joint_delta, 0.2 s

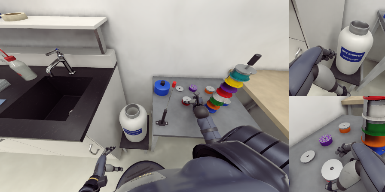R joints -22 19 25 119 -7 -55 101, 425 -508 492, 74 2 -67, 3 -100 0, 80, tips 15 0 124, 24 94 125, 6 94 125, -10 40 66, -22 39 60. L joints -44 26 -21 134 -2 -33 59, 261 80 432, 11 -63 -77, -98 -18 0, 96, tips 15 12 123, 21 -106 124, 4 -106 125, -13 -107 122, -28 -104 102. Torso joints 649. Base. Head -21 49. Camera 123 -28 1057, 61 -24 -75, -36 -93 0

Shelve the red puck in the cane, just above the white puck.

R508494487468481527511501i500501500m500500500r500500500l500500500 L500500500501500499500500 B500500500
